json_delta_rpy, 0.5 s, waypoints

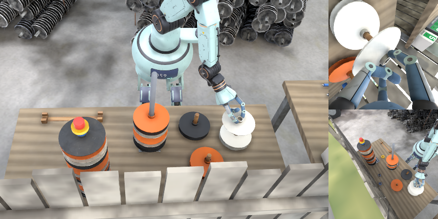R 412 291 157, 59 52 -61, 46 40 79, 34, tips 0 28 102, 21 9 149, -22 10 149. Base. Camera 1224 -177 1335, -59 10 -80, 7 99 7

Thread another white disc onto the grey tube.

{"arm": {"position": {"x": 20.8, "y": -78.6, "z": 88.7}, "rotation": {"roll": 0.1, "pitch": -0.1, "yaw": 0.6}, "grip": 0.13, "thumb": {"thumb_x": 0.0, "thumb_y": 0.3, "thumb_z": -0.8}, "index": {"index_x": -10.9, "index_y": -2.0, "index_z": -3.2}, "middle": {"middle_x": 10.0, "middle_y": -2.1, "middle_z": -3.0}}}
